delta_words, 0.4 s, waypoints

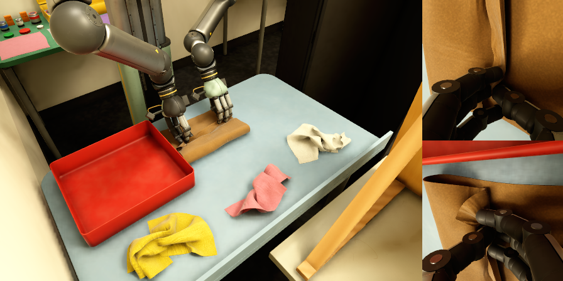R -100 688 709, 30 87 -40, -52 50 69, 0, tips 0 -6 144, 23 -7 142, 0 10 149, -23 1 145. L 33 689 812, 31 86 -40, -52 50 69, 0, tips 0 9 145, 23 1 145, 0 -7 148, -23 8 142. Base. Camera 714, -1 70 71, 100 2 0

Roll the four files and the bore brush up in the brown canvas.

R right 10 near 17 tipnear 1t500518490i500499500m500482493r500493497 L right 13 down 1 near 15 tipaway 0t500480489i500509496m500517493r500500500 B500500500
